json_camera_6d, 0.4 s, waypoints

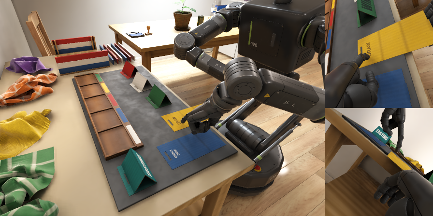R 198 64 773, -38 89 26, -66 -6 -75, 34, tips 15 22 124, 21 71 125, 4 72 126, -12 72 122, -28 74 109. L 134 86 563, 16 89 43, 73 18 -66, 0, tips 26 -83 87, 27 -143 97, 5 -40 64, -10 -38 58, -21 -38 54. Base. Camera 1162, 2 -81 -58
{"right": {"position": [0.198, 0.064, 0.773], "rotation": [0.647, 0.455, -0.611, -0.661, -0.063, -0.747], "gripper": 0.034, "thumb": [0.015, 0.022, 0.124], "index": [0.021, 0.071, 0.125], "middle": [0.004, 0.072, 0.126], "ring": [-0.012, 0.072, 0.122], "little": [-0.028, 0.074, 0.109]}, "left": {"position": [0.134, 0.086, 0.563], "rotation": [0.660, -0.419, 0.623, 0.733, 0.178, -0.656], "gripper": 0.000, "thumb": [0.026, -0.083, 0.087], "index": [0.027, -0.143, 0.097], "middle": [0.005, -0.040, 0.064], "ring": [-0.010, -0.038, 0.058], "little": [-0.021, -0.038, 0.054]}, "base": [0.000, 0.000, 0.000]}

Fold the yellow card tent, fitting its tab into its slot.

{"right": {"position": [0.200, 0.065, 0.772], "rotation": [0.647, 0.455, -0.611, -0.662, -0.063, -0.747], "gripper": 0.034, "thumb": [0.015, 0.022, 0.124], "index": [0.021, 0.071, 0.125], "middle": [0.004, 0.072, 0.126], "ring": [-0.012, 0.072, 0.122], "little": [-0.028, 0.075, 0.109]}, "left": {"position": [0.129, 0.090, 0.560], "rotation": [0.704, -0.394, 0.591, 0.692, 0.194, -0.695], "gripper": 0.000, "thumb": [0.027, -0.083, 0.087], "index": [0.027, -0.143, 0.097], "middle": [0.005, -0.040, 0.064], "ring": [-0.010, -0.037, 0.059], "little": [-0.021, -0.038, 0.054]}, "base": [0.000, 0.000, 0.000]}
